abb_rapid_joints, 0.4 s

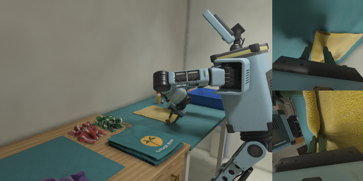R joints 86 -3 -96 21 -61 110 -59, 447 -64 829, -79 19 -59, 60 0 -80, 8. L joints 103 31 -123 123 30 -61 24, 418 93 830, 47 -19 -86, 88 2 48, 40. Torso joints 466. Base. Camera -260 1378 1381, 60 -76 -24, -78 -63 2
T_ROB_R: MoveAbsJ [85.9,-3.3,-95.8,21.0,-60.8,110.0,-58.6], vmax, fine, tool0;
T_ROB_R: g_MoveTo 8.2;
T_ROB_L: MoveAbsJ [103.1,31.2,-123.1,122.9,29.6,-61.0,24.0], vmax, fine, tool0;
T_ROB_L: g_MoveTo 39.6;
Set_torso [465.6];
Set_base [0.0,0.0,0.0];

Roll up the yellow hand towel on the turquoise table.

T_ROB_R: MoveAbsJ [85.9,-3.4,-95.8,21.0,-60.8,110.0,-58.6], vmax, fine, tool0;
T_ROB_R: g_MoveTo 7.5;
T_ROB_L: MoveAbsJ [103.7,31.0,-122.9,119.9,34.0,-57.4,21.3], vmax, fine, tool0;
T_ROB_L: g_MoveTo 22.5;
Set_base [0.1,-0.1,0.0];
